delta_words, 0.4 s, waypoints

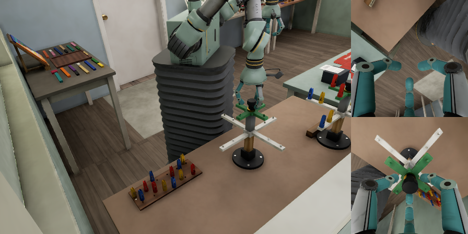R 246 527 860, 0 100 0, -71 0 -70, 53, tips 0 -35 147, 30 17 147, -30 17 147. L 436 416 1309, 0 100 0, -94 0 -34, 38, tips 0 27 132, 23 -13 132, -23 -13 132. Base. Camera 829, -6 55 83, 99 10 0

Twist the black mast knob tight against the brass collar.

R left 1 ccw 17 close 1t500500500i500500500m500500500 L right 0 tipaway 0 close 1t500501500i500500500m500500500 B500500500
